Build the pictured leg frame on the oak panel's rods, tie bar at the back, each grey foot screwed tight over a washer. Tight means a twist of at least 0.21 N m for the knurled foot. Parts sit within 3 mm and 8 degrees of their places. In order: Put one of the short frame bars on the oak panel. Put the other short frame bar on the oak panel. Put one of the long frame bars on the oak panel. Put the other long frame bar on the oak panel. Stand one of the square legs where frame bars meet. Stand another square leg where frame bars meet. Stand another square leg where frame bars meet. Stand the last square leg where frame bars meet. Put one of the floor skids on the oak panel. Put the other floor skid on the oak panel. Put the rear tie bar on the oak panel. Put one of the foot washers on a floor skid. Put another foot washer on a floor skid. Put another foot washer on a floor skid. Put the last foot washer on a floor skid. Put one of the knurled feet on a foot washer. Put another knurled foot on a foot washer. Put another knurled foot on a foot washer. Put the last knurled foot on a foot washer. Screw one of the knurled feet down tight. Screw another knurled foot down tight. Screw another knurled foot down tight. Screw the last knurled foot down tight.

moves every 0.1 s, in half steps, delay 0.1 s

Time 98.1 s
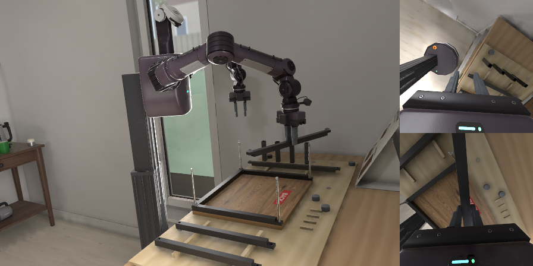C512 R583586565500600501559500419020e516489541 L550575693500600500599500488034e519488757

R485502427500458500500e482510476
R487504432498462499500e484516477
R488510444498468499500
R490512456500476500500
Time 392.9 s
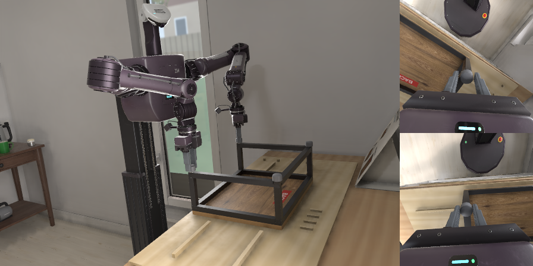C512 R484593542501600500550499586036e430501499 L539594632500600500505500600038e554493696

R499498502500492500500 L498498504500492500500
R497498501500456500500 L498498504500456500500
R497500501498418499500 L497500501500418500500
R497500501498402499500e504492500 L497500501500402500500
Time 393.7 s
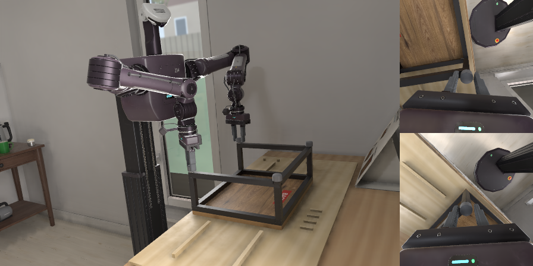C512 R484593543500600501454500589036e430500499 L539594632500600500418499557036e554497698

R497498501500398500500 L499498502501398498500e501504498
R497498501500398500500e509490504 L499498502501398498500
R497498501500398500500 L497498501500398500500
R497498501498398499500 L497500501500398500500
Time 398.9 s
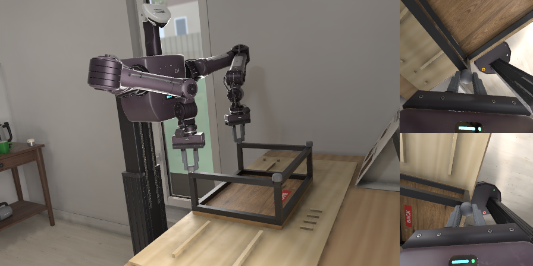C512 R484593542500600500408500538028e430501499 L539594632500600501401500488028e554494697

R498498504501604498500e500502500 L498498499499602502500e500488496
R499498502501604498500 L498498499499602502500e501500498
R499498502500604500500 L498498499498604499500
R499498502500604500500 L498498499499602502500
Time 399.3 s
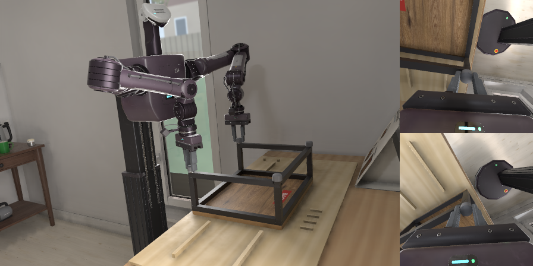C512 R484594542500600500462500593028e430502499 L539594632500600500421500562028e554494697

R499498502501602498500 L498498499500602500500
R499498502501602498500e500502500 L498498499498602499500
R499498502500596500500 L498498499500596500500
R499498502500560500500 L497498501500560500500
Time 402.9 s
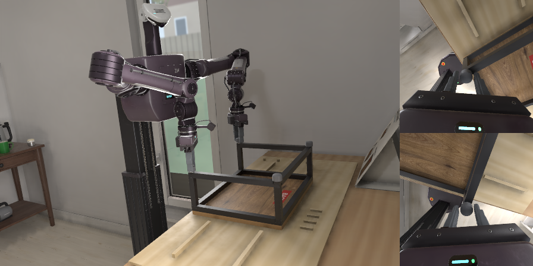C512 R484593542499600499505499400036e432497500 L539594632500600500555500416036e554501699

R499500502500398500500 L499500502500398500500
R497500501500398500500 L498498499500398500500
R497498501500398500500e501490503 L497498501500398500500e503502497
R497498501500398500500 L497498501500398500500
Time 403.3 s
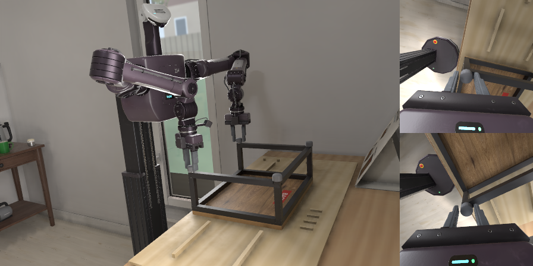C512 R484593543500600499574500433036e432495500 L539594632500600500598500479036e554502699

R497500501500396500500 L497498501500398500500
R499500502500396500500e504490502 L497500501500396500500
R499498502500406500500 L499500502500404500500
R497498501500442500500 L499500502500442500500
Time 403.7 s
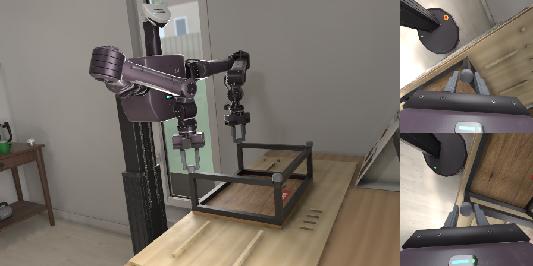C512 R484593543500600499600500504036e433493501 L539594632500600500584500554036e554504700

R497500501500480500500 L497498501500480500500
L497498501
R498498499500500500489 L497498501500502500489
hold
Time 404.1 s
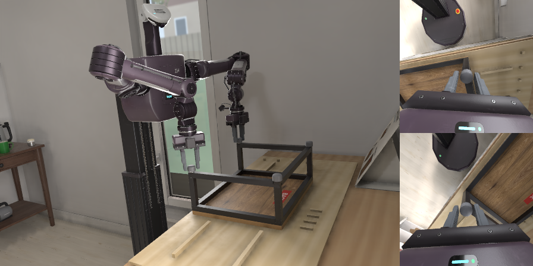C512 R484593543500600499598500521036e432493501 L539594632500600500574500568036e554504700

R499498502
hold
hold
hold
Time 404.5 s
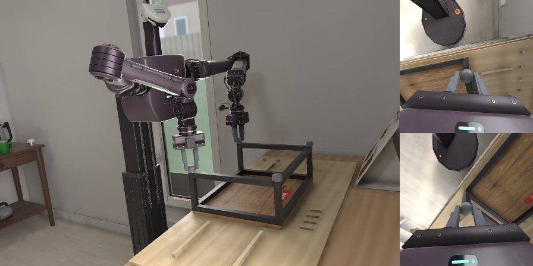C512 R484593542500600499598500522028e432493501 L539594632500600500574500567028e554504700

R499500502500508500500 L498500499498506499500e501492498
R499500502500544500500 L498500499498542499496
R499500502500582500500 L498500499500582500500
R499500502501600498500e502506501 L498500499500600500500
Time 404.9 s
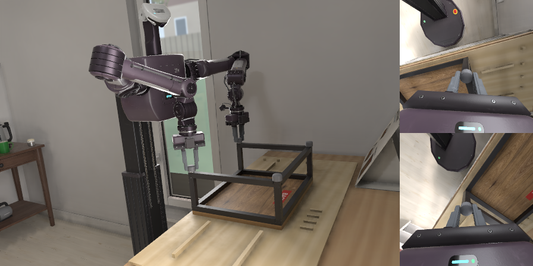C512 R484593542500600499600500499028e432494500 L539594632500600500587500549028e554503700

R499500502501604498500 L497500501500604500500
R499500502500604500500 L497500501500604500500e501492494
R499500502500604500500 L497500501500604500500
R499500502500604500500 L497500501500602500500
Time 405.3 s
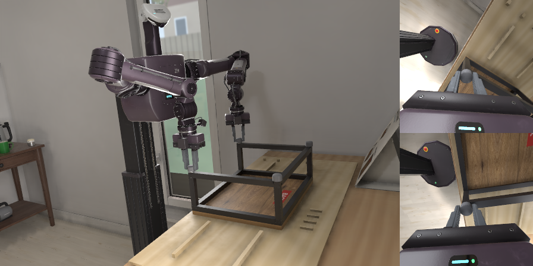C512 R484593542499600499570500429028e432496500 L539594632500600500596500473028e554502700

R499498502500604500500e501504498 L497500501500602500500e502492496
R499498502501602498500 L498500499500602500500
R499498502501602498500 L498500499500602500500
R499498502500602500500e503504499 L497498501500602500500e501492498
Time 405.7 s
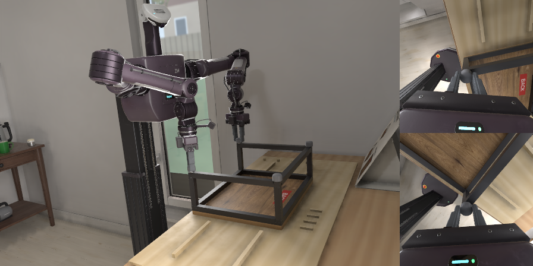C512 R484593542500600500498500400028e431498500 L539594632500600500549500413028e554501699

R499498502500602500500 L497498501500602500500
R499498502500604500500 L497498501500604500500
R499498502500604500500e503506499 L497498501500604500500e499492493
R499498502500602500500 L498498499500602500500
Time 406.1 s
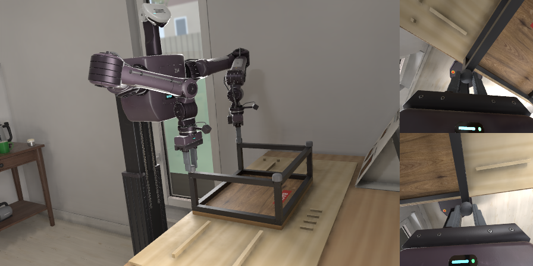C512 R484593542499600500428500431028e431499499 L539594632500600500473500404028e554499699

R499498502500602500500 L498498499500602500500
R499498502500604500500e503504499 L498498499500604500500e501492494
R499498502500602500500 L497498501500602500500
R499498502500602500500 L497498501500602500500
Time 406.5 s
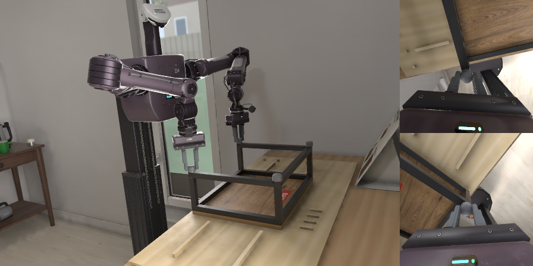C512 R484593542500600501400500502028e430500499 L539594632500600500413500451028e554498699

R499498502500604500500e504504500 L498498499500602500500e501490494
R499498502500602500500 L498498499500602500500
R499498502500602500500 L498498499500602500500
R499498502500602500500 L498498499500604500500
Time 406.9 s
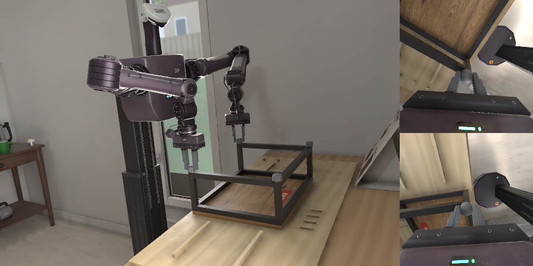C512 R484593542500600501430500572028e429502499 L539594632500600500404500526028e554496698

R499498502500602500500e504500500 L497498501500604500500e500488496
R499498502500604500500 L497498501500602500500
R499498502500602500500 L497498501500602500500
R499498502500602500500 L498498499500602500500e502490492
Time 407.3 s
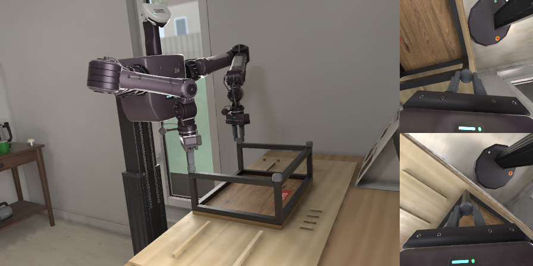C512 R484594542500600500502500600028e429503499 L539594632500600500451500587028e554495698

R499498502500596500500 L498498499500596500500
R499498502500560500500 L498498499500560500500
hold
hold
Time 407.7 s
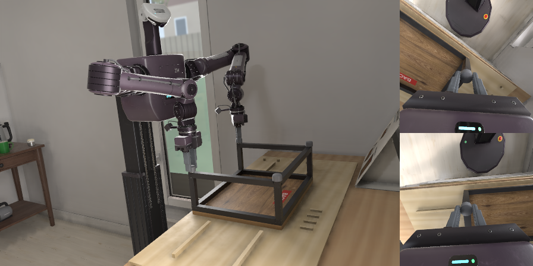C512 R484594542500600500554500584028e429504499 L539594632500600500505500600028e554493697

hold
R499498502500500500508 L497498501500500500510
L497498501500500500508
hold
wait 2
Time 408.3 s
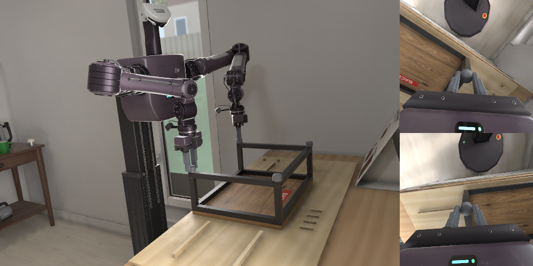C512 R484593542500600500555500584036e430504499 L539594632500600500505500600029e554493697

R497498501
R497498501500476500500 L499498502500476500500
R497498501500434500500e504492502 L499498502500434500500
R497500501500406500500 L499500502500406500500e501504498
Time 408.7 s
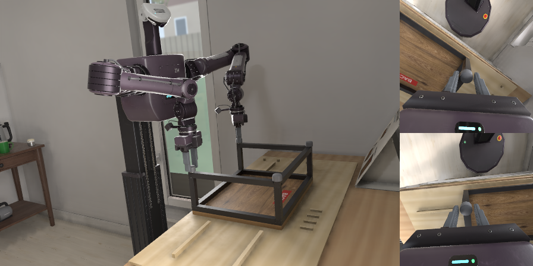C512 R484593542500600500542500591036e430503499 L539594632500600500490500600036e554494697

R499498502500398500500 L499500502500398500500
R499498502500398500500 L498498499500398500500
R497500501500398500500e503492499 L497498501500398500500
R497500501500398500500 L497498501500398500500
